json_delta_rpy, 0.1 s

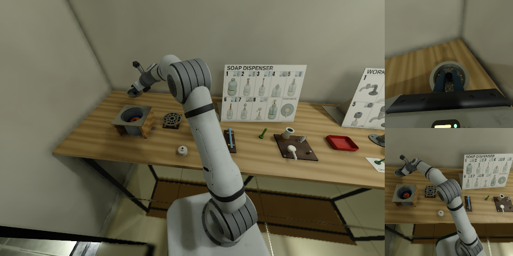R 752 341 117, 44 68 -58, 84 -55 -1, 16. Camera 2 134 524, 67 -13 -73, -20 -98 0

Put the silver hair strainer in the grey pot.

{"arm": {"position": {"x": -21.4, "y": -2.8, "z": 8.8}, "rotation": {"roll": 0.0, "pitch": 0.2, "yaw": 1.1}, "grip": 0.09}}
